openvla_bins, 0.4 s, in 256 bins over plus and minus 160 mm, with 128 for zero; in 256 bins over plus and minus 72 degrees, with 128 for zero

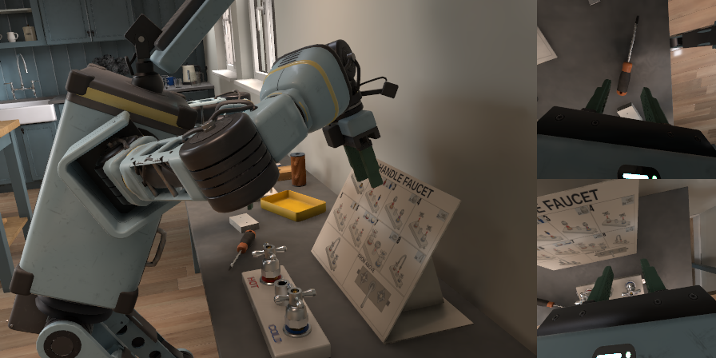R 177 -4 848, 37 89 27, 25 18 -95, 48. L -80 68 1277, 7 95 30, -96 -2 28, 52. Base. Camera 570, -7 -95 -29

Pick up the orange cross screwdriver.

128 128 128 128 128 128 110 131 173 142 128 128 128 120 128 128 128
